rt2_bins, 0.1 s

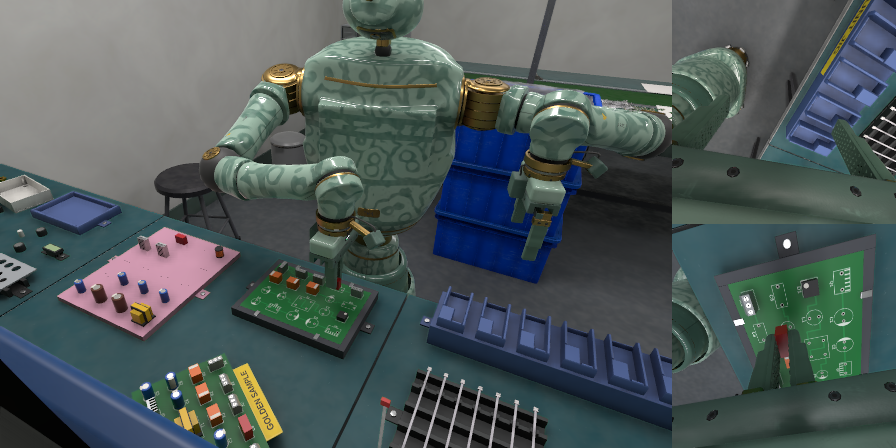R 482 -22 62, -1 -1 -100, 97 -23 -1, 11. L 405 311 171, -1 0 -100, 100 1 -1, 110. Base. Camera 1070 102 574, -82 -17 -54, -21 98 2

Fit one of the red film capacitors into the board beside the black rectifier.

0 130 136 125 128 128 128 237 128 128 128 128 128 128 0 128 128 128
